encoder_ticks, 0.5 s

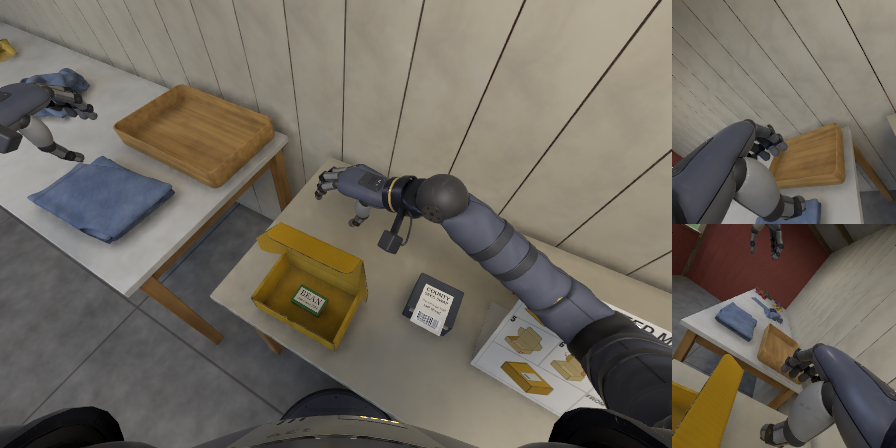R joints 30 32 -43 117 47 -51 0, 493 -1 347, 24 35 -91, 52 74 42, 71, tips 15 3 125, 21 89 125, 4 90 126, -12 90 122, -27 92 108. L joints 7 58 20 114 59 -64 7, 538 438 489, 42 -4 -91, -90 8 -42, 63, tips 15 -8 125, 21 -86 125, 4 -86 126, -12 -86 121, -28 -88 109. Torso joints 895. Base. Head 0 55. Camera 123 1 816, 57 0 -82, 0 -100 0
2387,2408,1558,3384,2579,1470,2053,71,15,3,125,21,89,125,4,90,126,-12,90,122,-27,92,108,2129,2704,2274,3348,2722,1315,2126,63,15,-8,125,21,-86,125,4,-86,126,-12,-86,121,-28,-88,109,895,0,0,2048,2049,2673

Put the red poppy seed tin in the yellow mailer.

2388,2410,1559,3385,2581,1469,2052,71,15,3,124,21,89,125,4,90,126,-12,90,122,-27,92,108,2129,2703,2275,3350,2721,1315,2127,63,15,-8,125,21,-86,125,4,-86,126,-12,-86,121,-28,-88,109,895,0,0,1849,2049,2673
